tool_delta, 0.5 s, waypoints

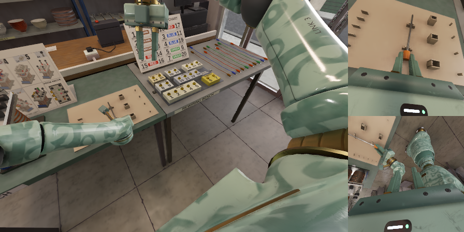R -80 192 404, -7 92 -38, 98 0 -19, 30. L -269 501 385, -43 62 66, 84 0 55, 17. Base. Camera 519, 0 76 65, 100 0 0

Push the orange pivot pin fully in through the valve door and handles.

L525494477498501498483 B500500500
